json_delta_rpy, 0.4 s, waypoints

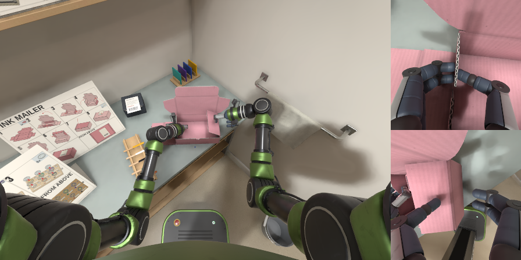R 592 -142 87, 22 37 -90, 4 -93 -37, 56, tips 0 -36 136, 12 37 138, -12 37 138. L 611 103 27, 67 4 -74, 6 -100 -1, 0, tips 0 7 128, 12 -8 130, -12 -8 129. Base. Head 0 58. Camera 101 -1 800, 53 0 -85, 0 -100 0

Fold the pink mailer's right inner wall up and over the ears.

{"right": {"position": {"x": -2.5, "y": 25.7, "z": -18.4}, "rotation": {"roll": 8.6, "pitch": 0.6, "yaw": 0.0}, "grip": 0.47, "thumb": {"thumb_x": 0.0, "thumb_y": -3.5, "thumb_z": 0.7}, "index": {"index_x": 0.0, "index_y": 0.5, "index_z": 0.1}, "middle": {"middle_x": 0.0, "middle_y": -0.2, "middle_z": 0.3}}, "left": {"position": {"x": 0.3, "y": -0.2, "z": -4.4}, "rotation": {"roll": -0.1, "pitch": 0.5, "yaw": -0.1}, "thumb": {"thumb_x": 0.0, "thumb_y": -6.3, "thumb_z": -2.6}, "index": {"index_x": 0.0, "index_y": 6.8, "index_z": -3.2}, "middle": {"middle_x": 0.0, "middle_y": 9.7, "middle_z": -6.9}}}
